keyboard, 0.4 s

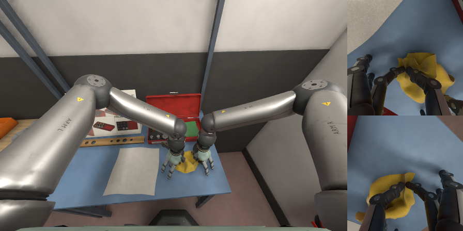R 141 651 287, 0 100 1, 68 1 -74, 0, tips 0 -9 145, 23 79 145, 0 8 147, -23 79 145. L 11 650 269, 0 100 1, 67 -1 74, 0, tips 0 10 145, 23 -78 145, 0 -7 147, -23 -78 145. Base. Head 0 45. Camera 669, 0 71 71, 100 0 0

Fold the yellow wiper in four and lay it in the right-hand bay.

R> r10 w1 L> a1 r10
